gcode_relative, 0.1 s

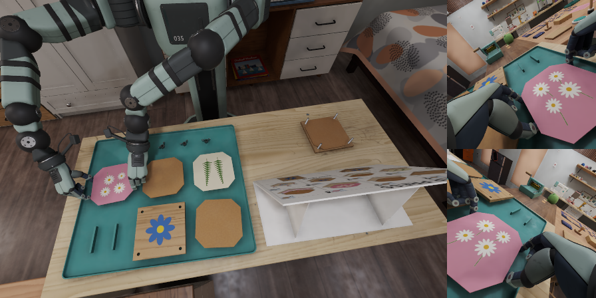R 590 -312 17, -8 32 -94, 97 23 0, 30, tips 12 10 105, 12 68 106, 5 37 63, -9 34 55. L 557 -173 18, 8 -33 -94, -97 -23 0, 29, tips 12 -10 104, 12 -69 105, 5 -36 62, -9 -34 56. Base. Camera 803 147 619, -52 -5 -85, -3 100 -4

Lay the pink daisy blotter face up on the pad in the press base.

T1 G91 G1 X-0.1 Y0.1 Z9.0 A0.0 B0.0 C0.0 S30.4
T2 G91 G1 X0.2 Y0.2 Z8.8 A0.0 B0.0 C0.0 S29.6
